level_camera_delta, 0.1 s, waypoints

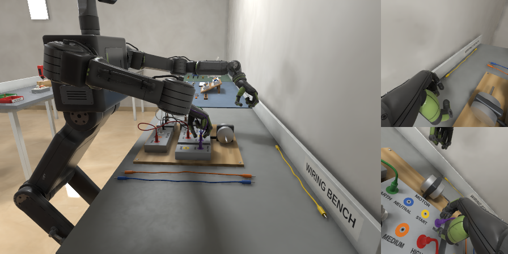R 38 347 898, 7 99 -11, 100 -8 -6, 23, tips 14 28 124, 24 67 125, 6 66 125, -10 41 61, -21 39 55. L 252 274 1049, -25 88 -41, -85 0 53, 15, tips 17 -26 107, 17 -68 108, 6 -43 74, -10 -40 66, -22 -39 60. Base. Camera 407, 0 33 94, 100 0 0

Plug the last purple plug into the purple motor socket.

R497470501501500499501t500500500i500499500m500500500r500499505l500500504 L500501500500500500499t500500500i500499499m500500499r500500500l500500500 B500500500
